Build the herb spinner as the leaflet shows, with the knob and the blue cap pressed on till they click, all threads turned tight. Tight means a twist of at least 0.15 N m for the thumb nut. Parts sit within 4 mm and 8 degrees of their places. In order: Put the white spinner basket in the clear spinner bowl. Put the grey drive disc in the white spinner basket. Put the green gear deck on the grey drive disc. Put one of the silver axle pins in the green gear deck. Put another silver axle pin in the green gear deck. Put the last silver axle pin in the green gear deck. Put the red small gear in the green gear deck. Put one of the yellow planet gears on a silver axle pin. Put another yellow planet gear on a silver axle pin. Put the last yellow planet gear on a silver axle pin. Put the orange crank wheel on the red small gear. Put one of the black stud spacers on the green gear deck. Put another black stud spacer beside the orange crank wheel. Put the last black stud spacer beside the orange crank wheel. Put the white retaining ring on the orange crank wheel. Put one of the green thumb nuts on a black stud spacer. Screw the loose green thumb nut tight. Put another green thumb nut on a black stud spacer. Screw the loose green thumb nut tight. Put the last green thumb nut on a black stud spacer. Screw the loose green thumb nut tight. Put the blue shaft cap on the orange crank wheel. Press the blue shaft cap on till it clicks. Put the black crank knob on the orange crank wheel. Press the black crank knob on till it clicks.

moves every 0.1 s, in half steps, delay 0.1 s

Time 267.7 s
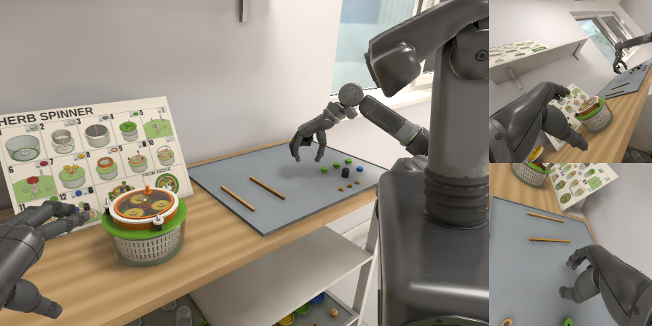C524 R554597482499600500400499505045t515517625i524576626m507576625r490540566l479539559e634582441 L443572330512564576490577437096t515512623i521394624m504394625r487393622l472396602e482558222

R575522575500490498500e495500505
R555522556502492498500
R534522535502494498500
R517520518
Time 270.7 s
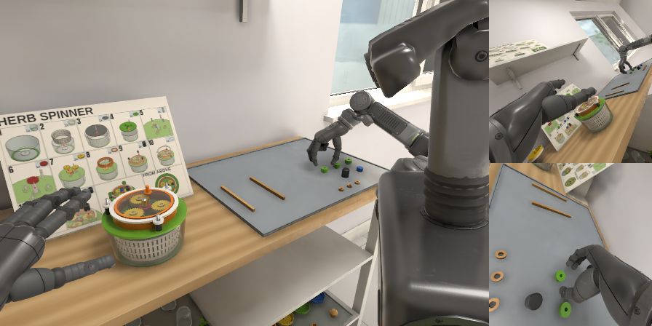C524 R569607497500600500400500498045t515517625i524576626m507576625r490540566l479539559e635583441 L443572330512564576490577436053t580430594i525364606m504359613r485369610l467390599e482559222

Lt488491497i499500500m500496496r499496496l497495494
Lt496506505i494521516m500520513r500506505l499498498
Lt494520511i491553526m499572517r502544518l501519511
Lt485534510i493576518m501599482r505586500l509559508
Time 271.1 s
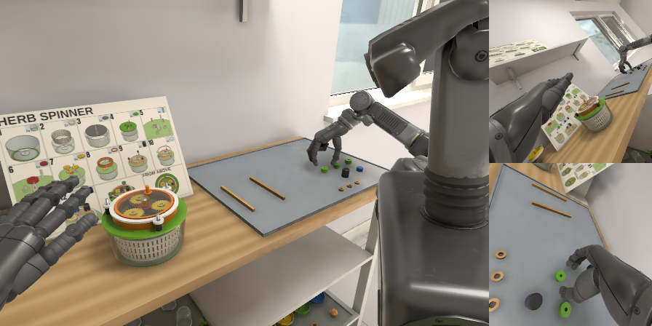C524 R569607497500600500400500498045t515517625i524576626m507576625r490540566l479539559e635583441 L443572330512564576490577436023t558400579i523368609m504355610r483361604l462382591e482559222

Lt473542501i497561506m503575452r506584462l515575480
Lt471537494r505548447l512553458
Lt480524493i501511498m501505481l509517463
Lt492509497i500504499m500501495
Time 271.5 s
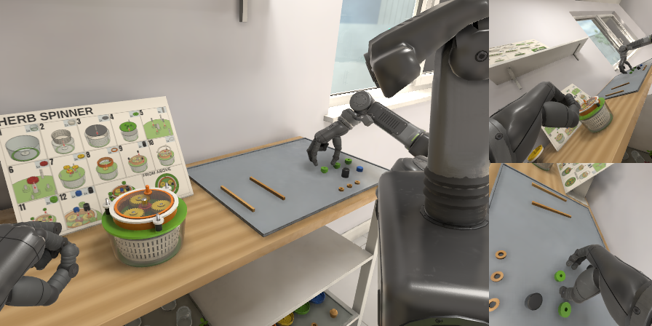C524 R569607497500600500400500498045t515517625i524576626m507576625r490540566l479539559e635583441 L443572330512564576490577436000t532444585i516444627m506456580r489458579l475460577e482559222

Lt496504498m500500498r500501497l501499495
R499500496t500506499i500494499m500495500 L499500504i501505498
R498506490 L498502512l500500499
R500514486t500505500i500494500m500496500 L496504525
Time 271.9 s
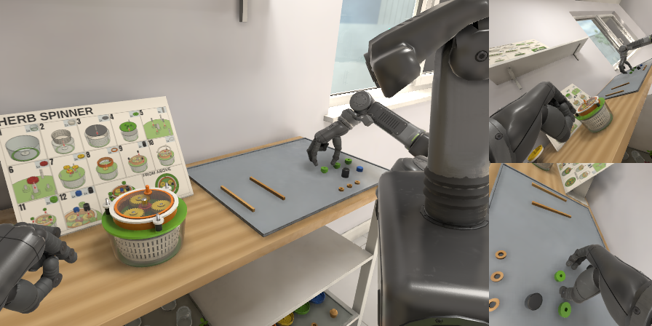C524 R569607496500600500400500498042t515518625i524575626m507575625r490540566l479539559e635583441 L443572331512564576490577436000t521455581i517449625m506456574r490460567l478461560e481559222

R500518486t500503500i500496500m500496500 L493504535
R498518490t500503500i500496500m500496500 L493504546
R499516494t500504500i500495500m500496500 L491506548
R499510496t500504500i500496500m500496500 L491506548
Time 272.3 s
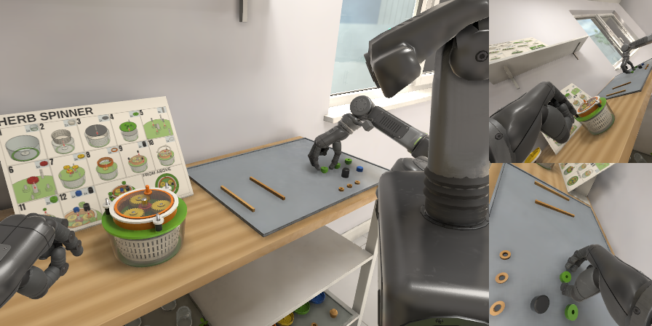C524 R569611494500600500400500498029t515524624i524567625m507568625r490540566l479539559e637584439 L442573339512564575489576436000t521456580i518452624m506456574r490460566l478461560e476558228

Rt500504500i500496500m500496500 L491506546
Rt500504500i500495500m500496500 L491506546
Rt500504500m500495500 L491506546
Rt500499500i500501500m500495500 L493506546
